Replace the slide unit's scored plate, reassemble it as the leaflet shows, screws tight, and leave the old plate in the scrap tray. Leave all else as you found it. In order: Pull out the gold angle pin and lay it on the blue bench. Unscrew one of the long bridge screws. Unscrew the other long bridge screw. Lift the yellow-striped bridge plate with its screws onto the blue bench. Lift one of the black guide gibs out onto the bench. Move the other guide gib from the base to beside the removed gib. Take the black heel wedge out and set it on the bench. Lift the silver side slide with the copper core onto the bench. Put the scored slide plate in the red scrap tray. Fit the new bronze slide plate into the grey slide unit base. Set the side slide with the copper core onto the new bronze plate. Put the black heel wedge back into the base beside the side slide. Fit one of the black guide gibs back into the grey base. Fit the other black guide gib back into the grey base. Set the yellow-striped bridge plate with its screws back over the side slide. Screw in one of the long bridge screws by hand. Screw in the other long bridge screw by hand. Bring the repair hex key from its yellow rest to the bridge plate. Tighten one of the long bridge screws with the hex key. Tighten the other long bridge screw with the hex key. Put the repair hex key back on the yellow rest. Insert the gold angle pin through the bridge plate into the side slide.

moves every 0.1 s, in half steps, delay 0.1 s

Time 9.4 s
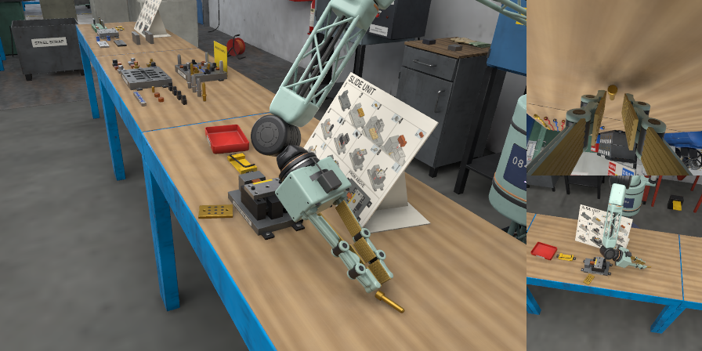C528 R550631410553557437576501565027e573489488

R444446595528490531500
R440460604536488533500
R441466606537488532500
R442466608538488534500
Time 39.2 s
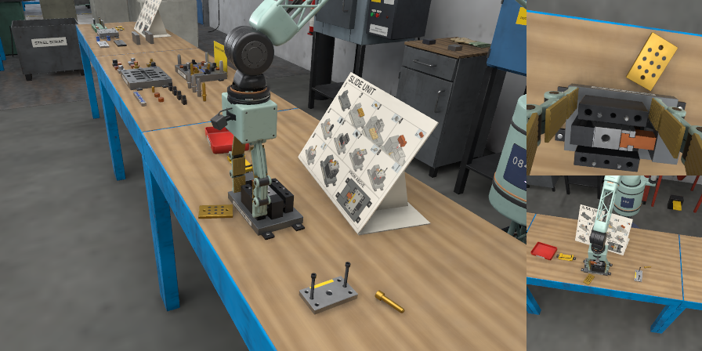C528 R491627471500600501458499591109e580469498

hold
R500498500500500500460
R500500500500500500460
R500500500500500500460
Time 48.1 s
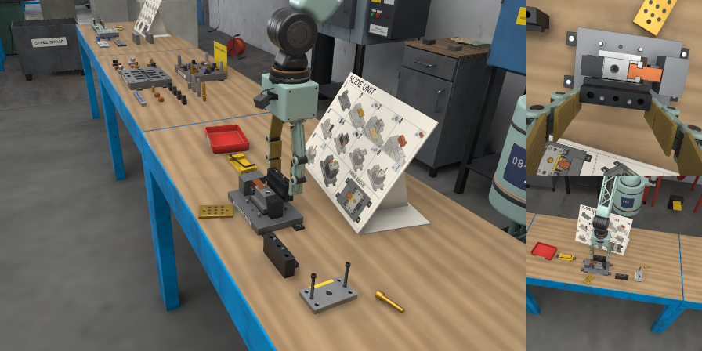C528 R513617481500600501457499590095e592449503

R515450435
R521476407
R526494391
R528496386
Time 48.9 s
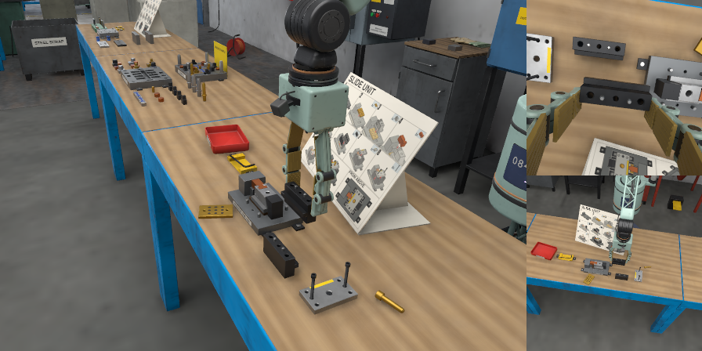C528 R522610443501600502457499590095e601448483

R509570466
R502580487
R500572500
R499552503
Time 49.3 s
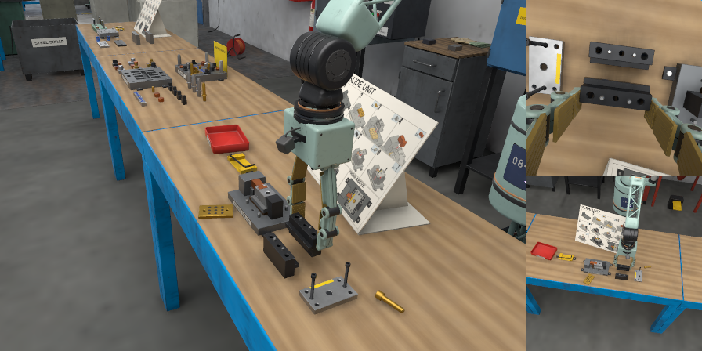C528 R524625436501600501457499590095e598457475

R500526504
R499514503
hold
hold
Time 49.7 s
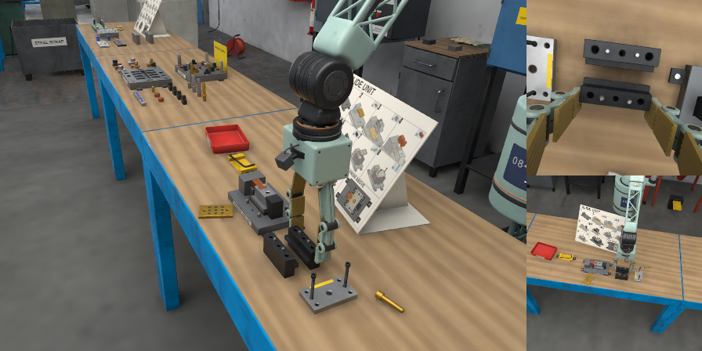C528 R524632436501600501457500590095e595461474

hold
R501504502500500500515
hold
hold
hold
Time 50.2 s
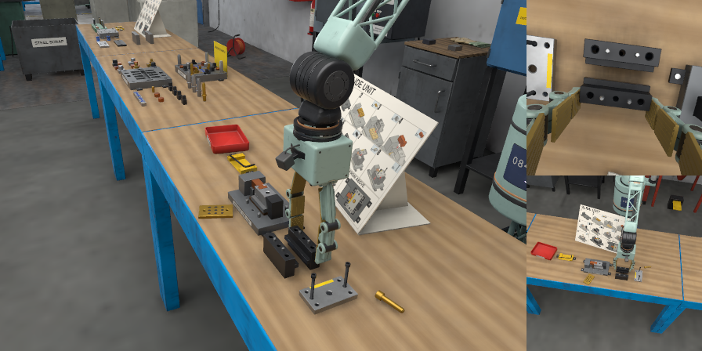C528 R524632436500600501457500590105e595461474

hold
hold
R500494500
R500464500
R499432503500504500460
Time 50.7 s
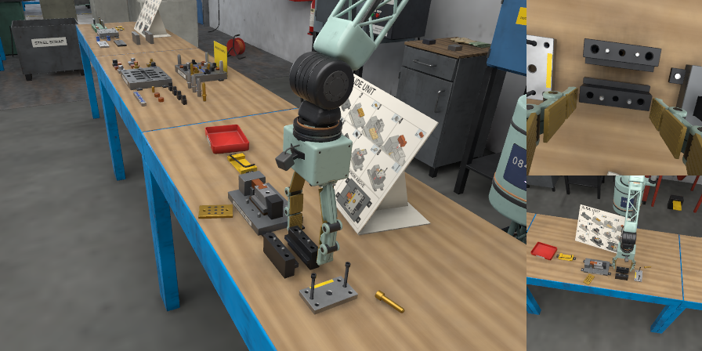C528 R524631437501600501457500590111e595461474

R493424513500526500460
R483442527500552500460
R472466546500572500460
R467476558499582498460
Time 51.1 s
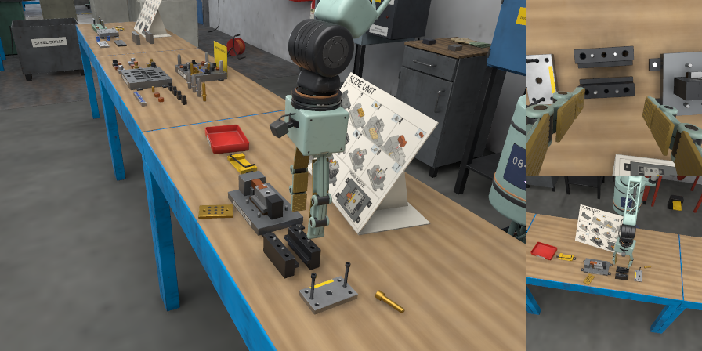C528 R521618440500600500481500598083e599453478

R466482563499588498466
R464484564502588499500
R466482563503586501500
R465484562501584502500
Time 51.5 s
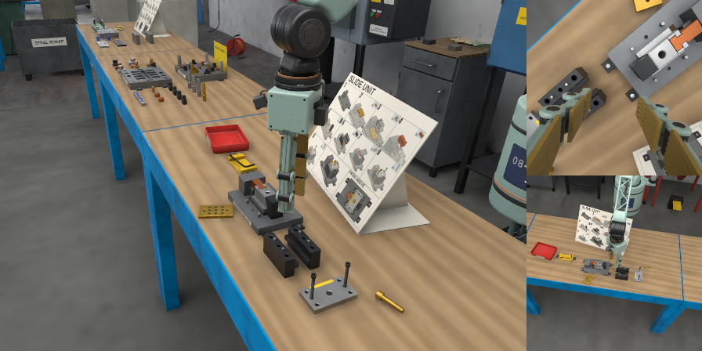C528 R514613454500600500544500590070e596452487

R466488559501584502500
R471496552502578499500
R481510533502556499500
R491520516501530502500
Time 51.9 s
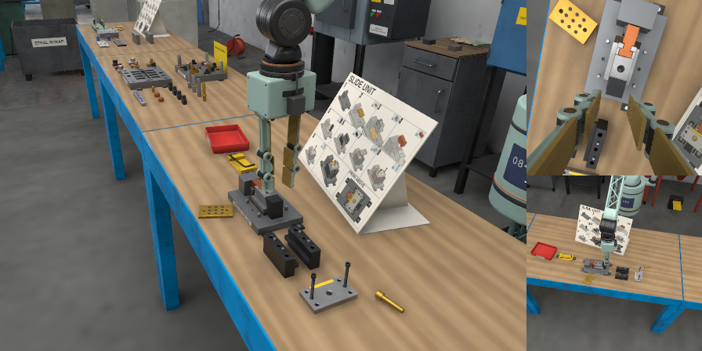C528 R508612465501600500586499550042e593452495

R497516504502512504500
hold
R500500500
hold
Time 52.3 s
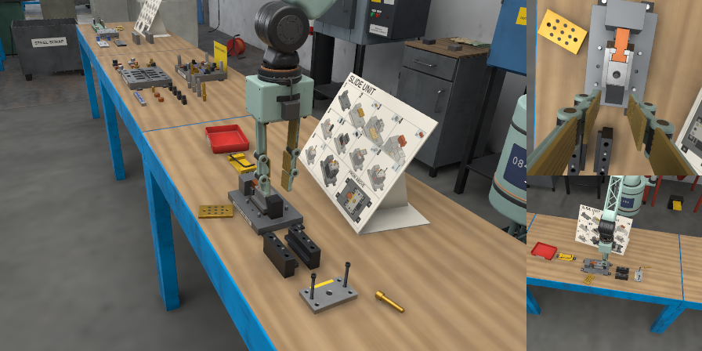C528 R507614466500600500591500542042e592453496

R500504500
R500522500
R500542500499498498500
R500548500
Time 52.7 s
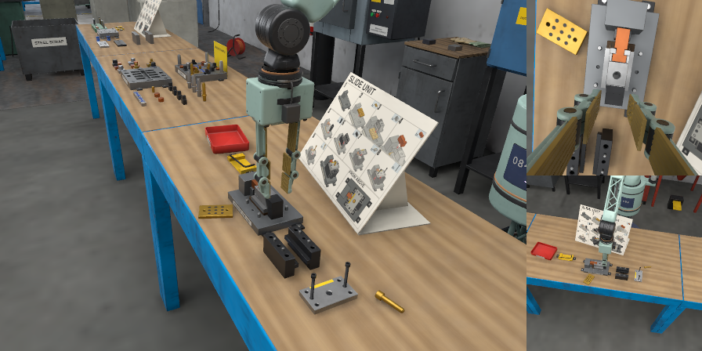C528 R507617466500600500590500543042e591454495

R500534500
R500514500
R500504500501500502500
hold
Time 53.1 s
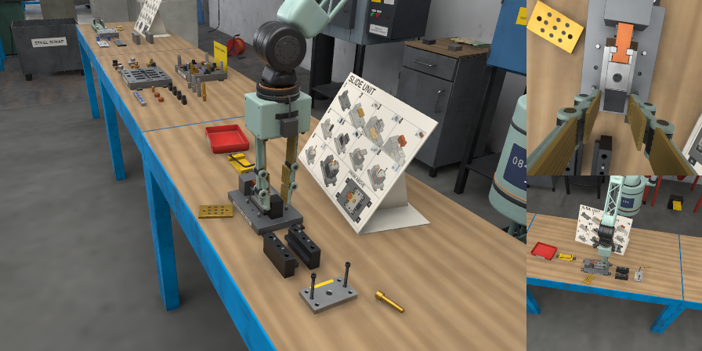C528 R507623466501600500590499543042e588459495

R500500500500500500460
R498500501500500500460
R500500500500500500460
hold
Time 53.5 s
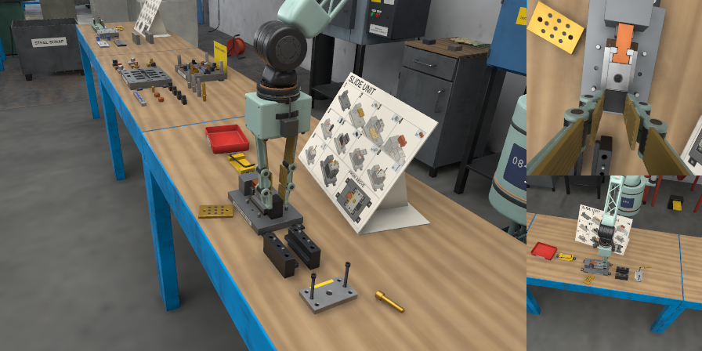C528 R507623466500600500590500544030e588458494

hold
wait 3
R500480500
R505462497
R531454486
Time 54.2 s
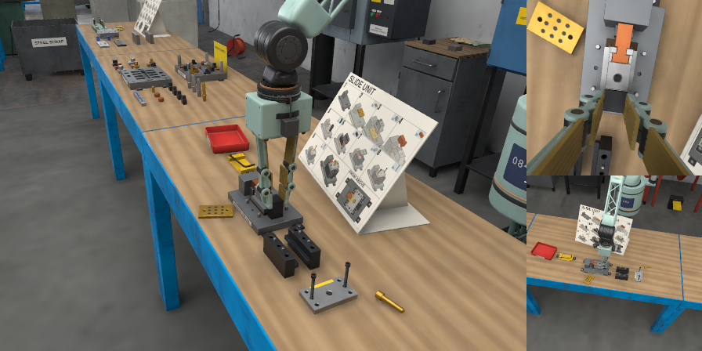C528 R507623466500600500590500543030e589458494

R562470472
R595488457
R611504448
R596524456
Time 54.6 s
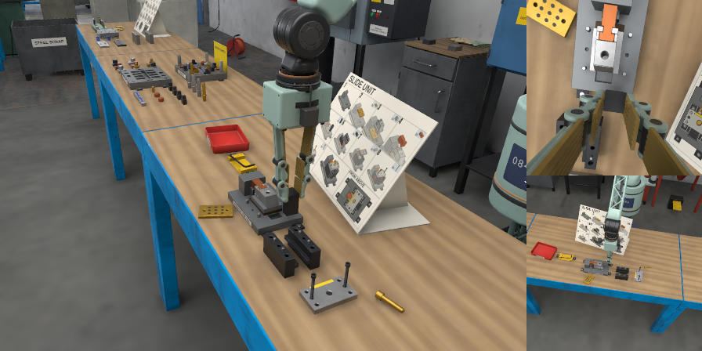C528 R518616461499600500590501543030e597448492

R572538469
R537538485
R513530495
R499520498
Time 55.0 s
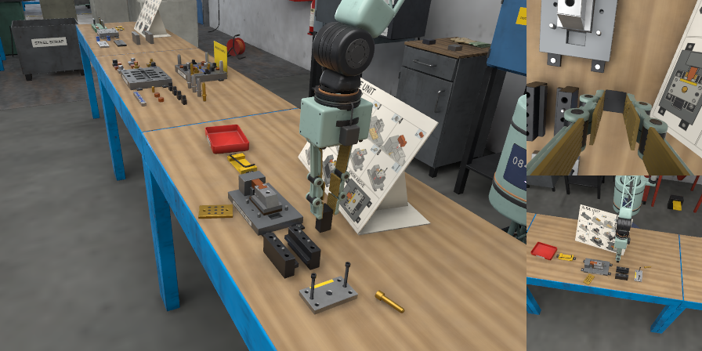C528 R534623454499600501590500543030e602446485

R497512499
R500506500
hold
hold
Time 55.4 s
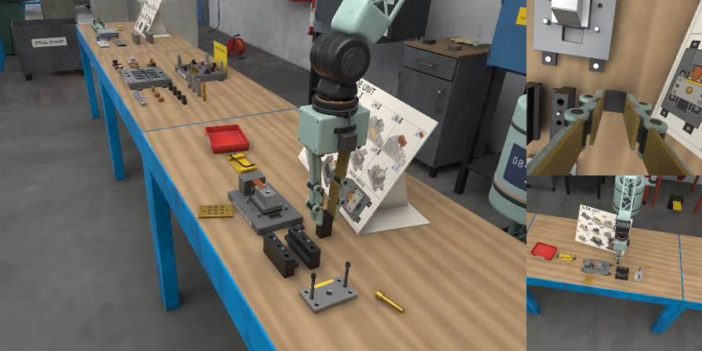C528 R534626454500600500590500543030e600449485

hold
R500502500500500500514
hold
hold
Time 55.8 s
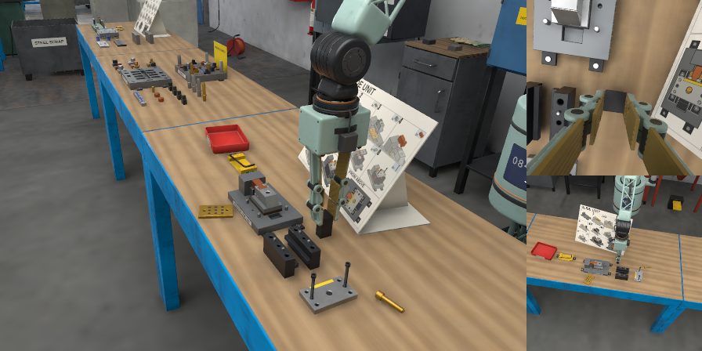C528 R534626454500600500590500543030e600448484

hold
hold
hold
R500492500
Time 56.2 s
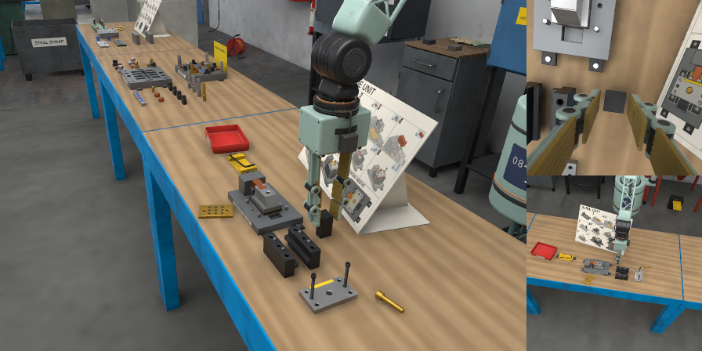C528 R534626454500600500590500543044e600449484

R500478500
R489460508
R470448520
R445452538
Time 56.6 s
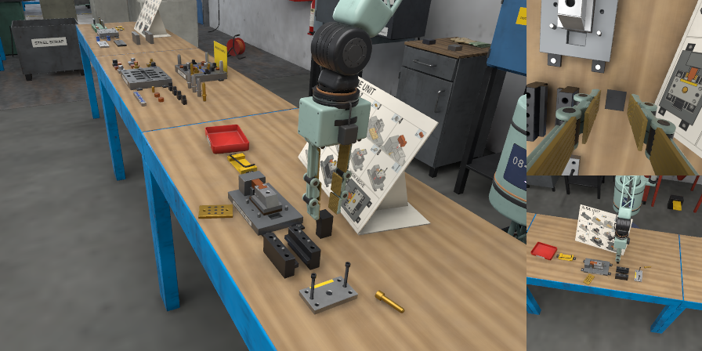C528 R533620455499600500590500544044e602446486

R421466556
R406482566
R403486569
R411488563
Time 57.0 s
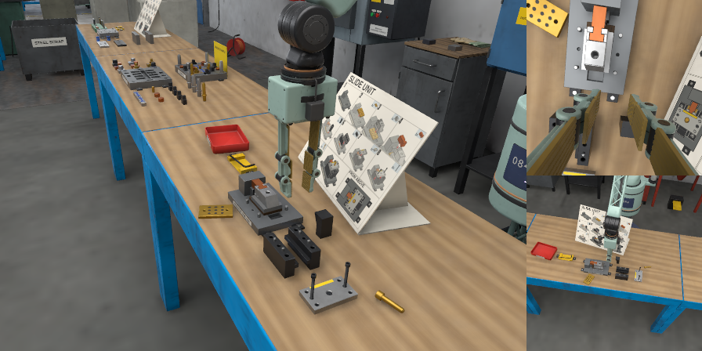C528 R516613466501600500590499544044e598447494

R424498554
R447512537
R473522521
R492524506
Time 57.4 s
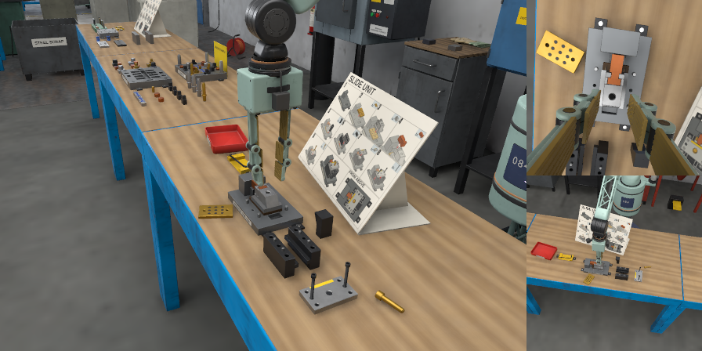C528 R502614476502600500590499543044e590454502

hold
hold
hold
hold
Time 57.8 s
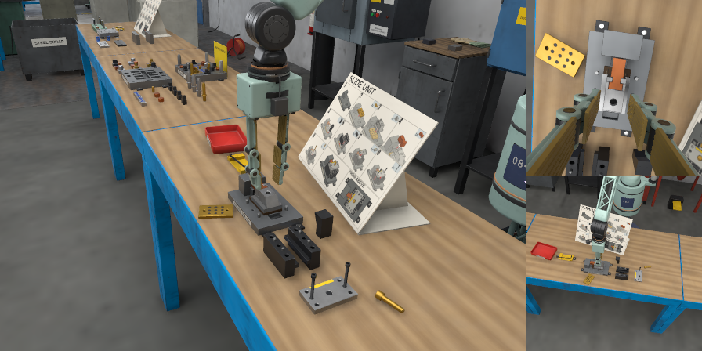C528 R502616476500600500590500544044e588455502

R499524498500502500500
R499546498
R499550498
R502534499
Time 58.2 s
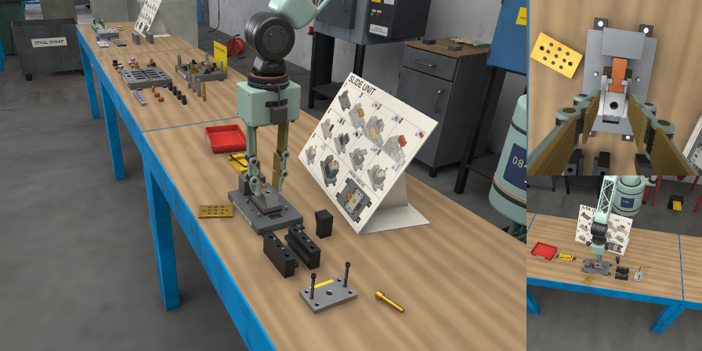C528 R502622476501600500590499543044e587458501

R500514500
hold
hold
R500498500501500502460
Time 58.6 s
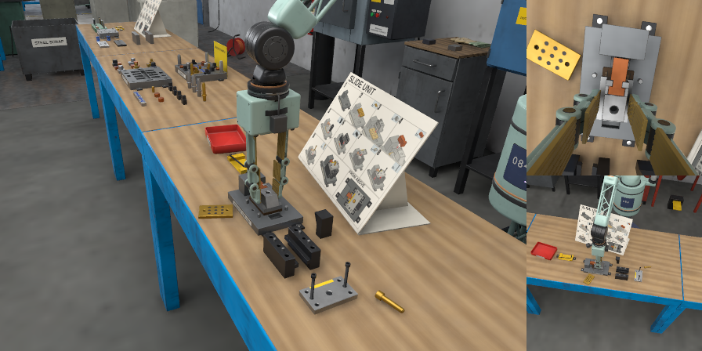C528 R502625476500600500590500543044e585461500

R500500500501500502460
R502500499500500500460
R500500500500500500463
hold
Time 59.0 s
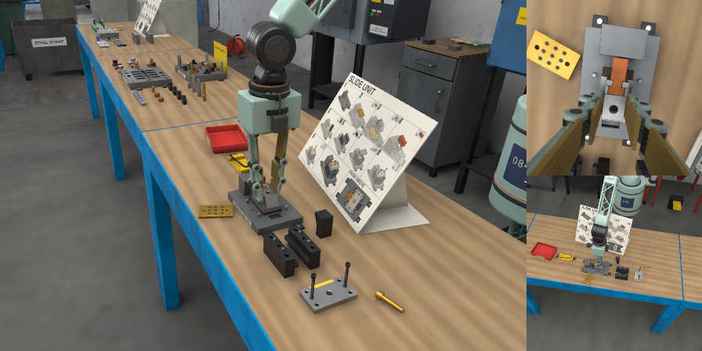C528 R502625476500600500590500543032e585460500

hold
hold
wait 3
R500474500
R502448499
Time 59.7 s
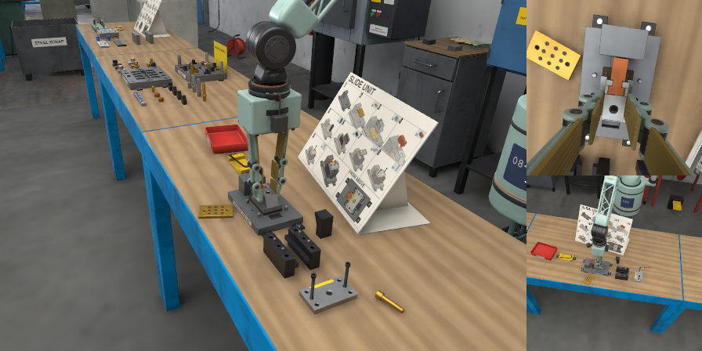C528 R502625476500600501590500543032e585460500

R510426488
R523426472
R547456448
R567484426
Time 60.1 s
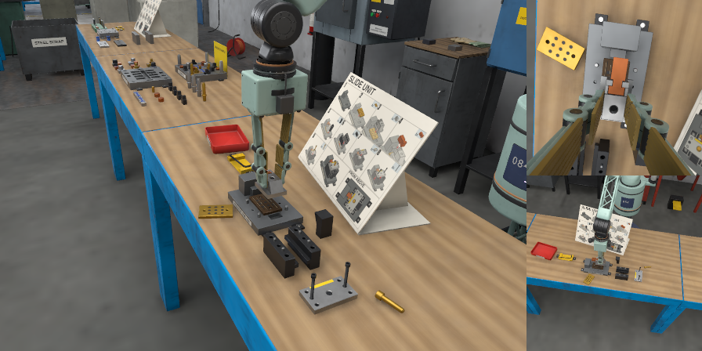C528 R505612472499600500590501543032e591452500

R578506411
R581504409
R580502412
R578506413
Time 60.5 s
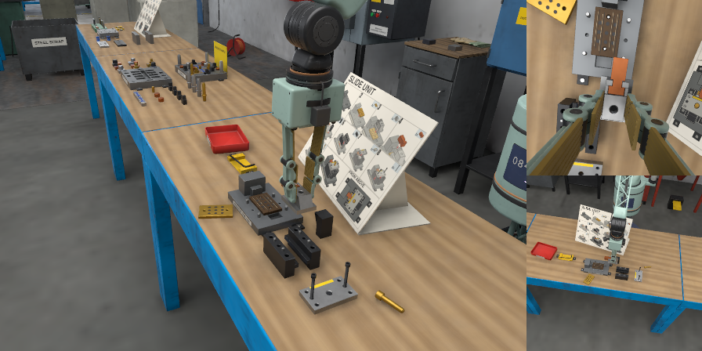C528 R522613454498600501590501543032e599447489

R580506412
R580506412
R572514419
R563528431
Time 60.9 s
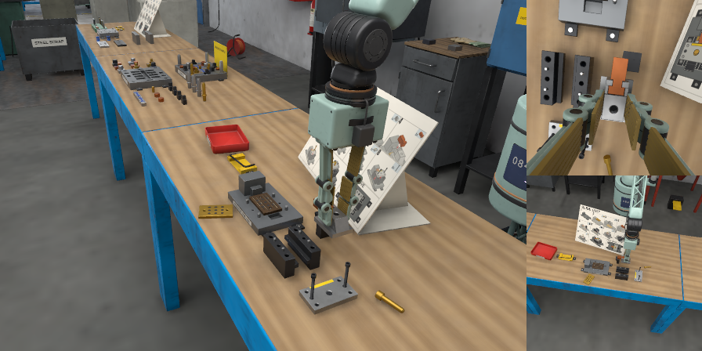C528 R538616436499600501590501543032e608444477

R541550453
R524564476
R507556492
R500540500499500498500
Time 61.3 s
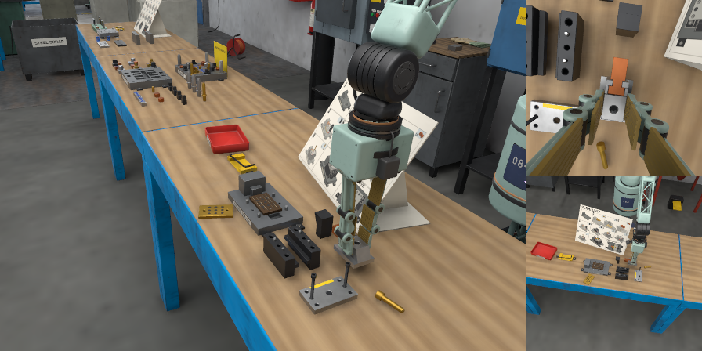C528 R546627427500600501590500543032e609449468

R497518504
R499510503
R501502502
hold
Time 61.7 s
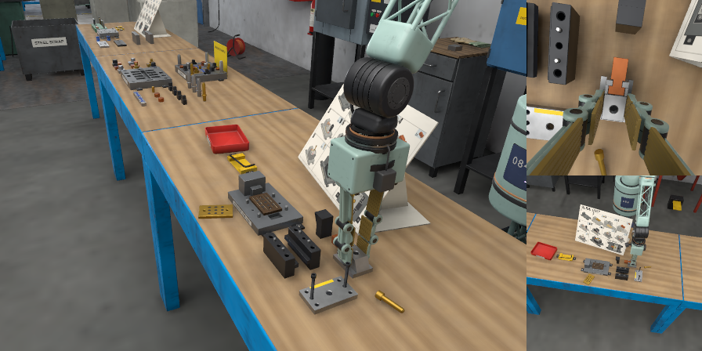C528 R546632428500600501590500543032e606453466

hold
R500504500501500502514
hold
hold
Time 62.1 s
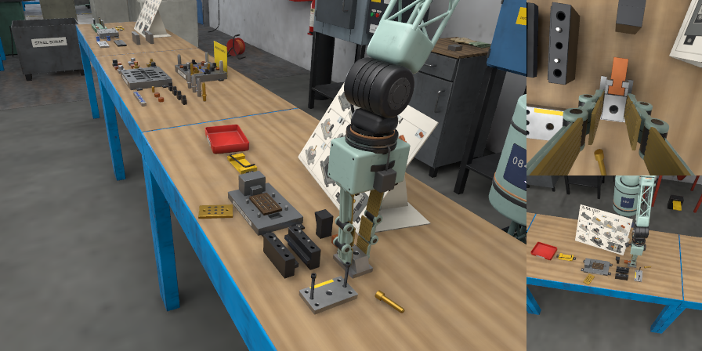C528 R546632428500600501590500543032e606454466

hold
hold
hold
R500488500
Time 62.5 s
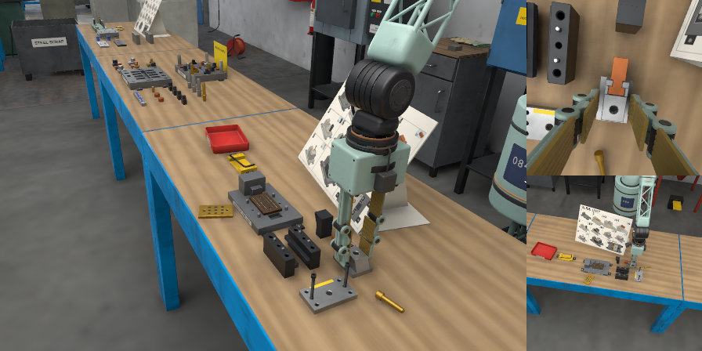C528 R546632427500600501590500543046e606454466

R500468500
R491446509500500500516
R479434525
R456442548499500498500
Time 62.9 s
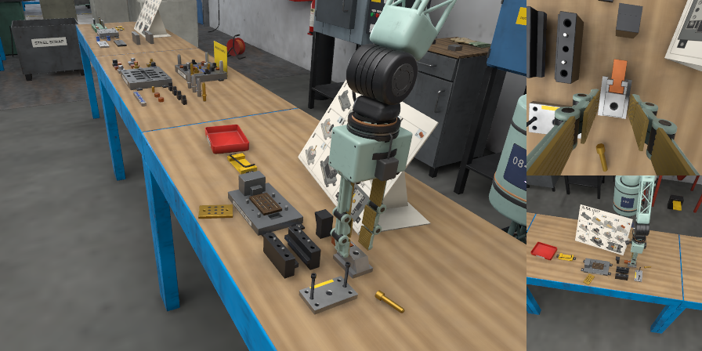C528 R545625429499600501590501543046e608450468

R436464575
R419486591
R416494597
R416492597
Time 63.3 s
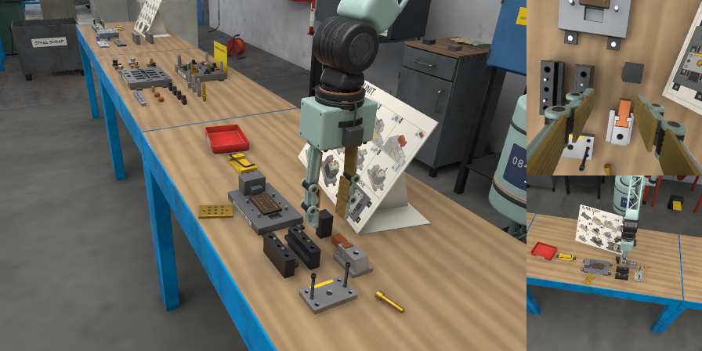C528 R531617444500600500590500543062e604447479

R414492598
R414492598
R415492595
R423502586
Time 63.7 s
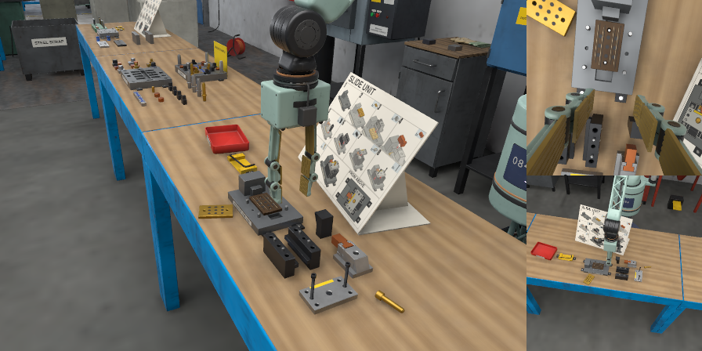C528 R513616464501600500590499543062e595451493

R438518571
R459532547
R480534522502500504500
R497528506
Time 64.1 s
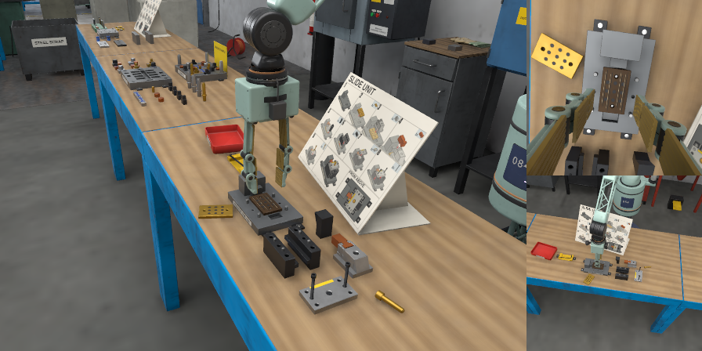C528 R501619477502600500590499543062e587457502

R500514500
hold
hold
hold
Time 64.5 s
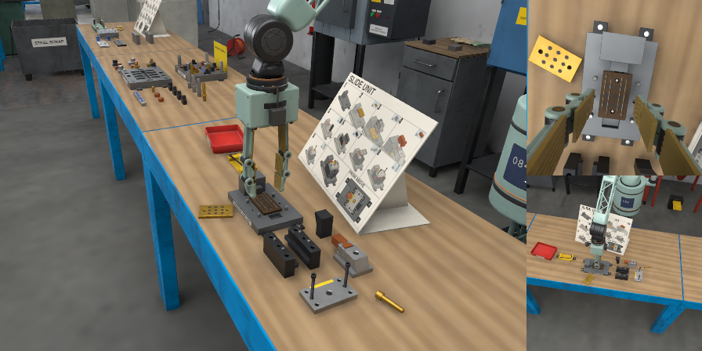C528 R501622478500600500590500543062e586459502

R500524500
R501544502
R501550502
R501534502
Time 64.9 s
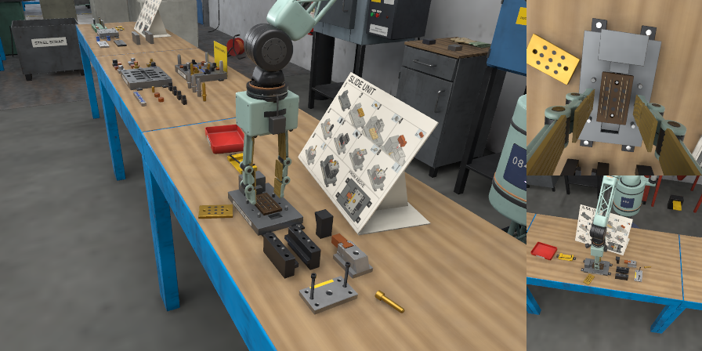C528 R501628478500600500590499543062e584461501

R500514500
hold
hold
R500500500500500500494
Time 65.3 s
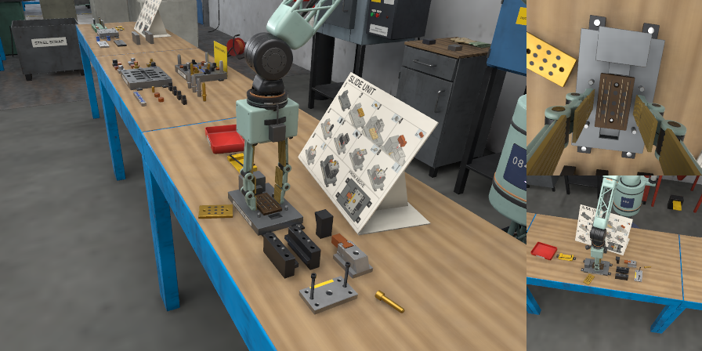C528 R501631478500600500590500543062e583464501

hold
hold
hold
R500500500500500500460
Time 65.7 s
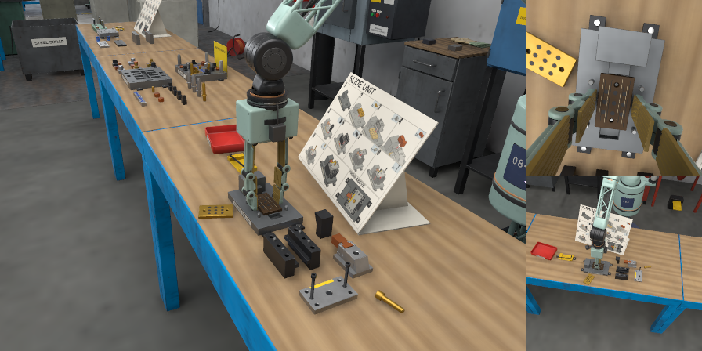C528 R501631478500600500590500543056e583464501

R500500500500500500460
R500500500500500500460
R500500500500500500490
R500500500500500500490
R500500500500500500490
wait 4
R500480500
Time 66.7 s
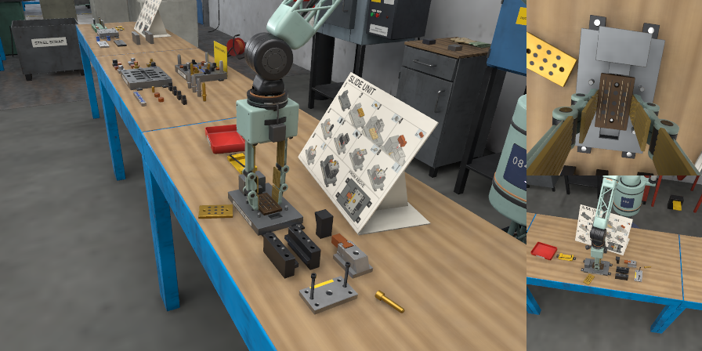C528 R501631478500600500590500543049e583464501

R500458500498498501500
R498424505498494501500
R496406518500488500500
R487420548501476497500
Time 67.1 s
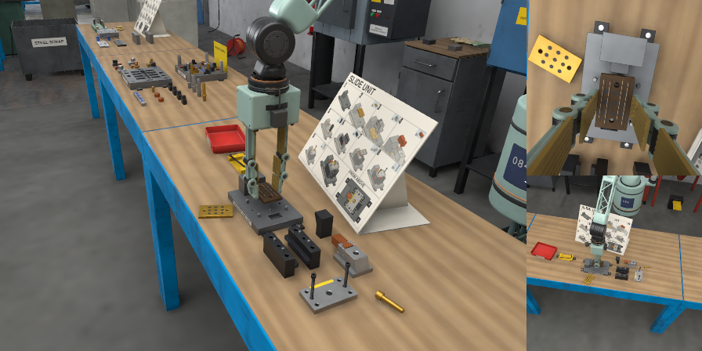C528 R501621479499600500589501546049e586459502

R477450580501464497500
R468482610499460498500
R466494624500460500500
R465498630501458502500
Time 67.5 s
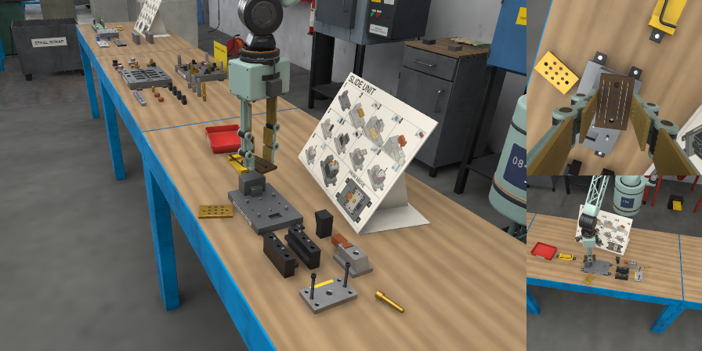C528 R496611496500600499575500567049e587453512

R465498630503458501500
R465496630503458501500
R464498628503460501500
R465500630504460503500
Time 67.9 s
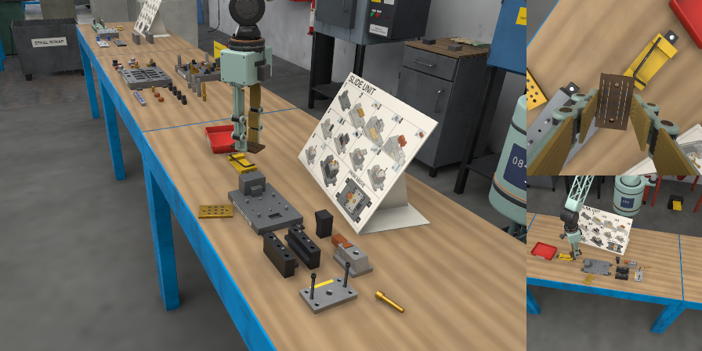C528 R488611523501600499550501586049e583456528

R465500630504458503500
R465498630504458503500
R464498628503458501500
R464500628501458502500
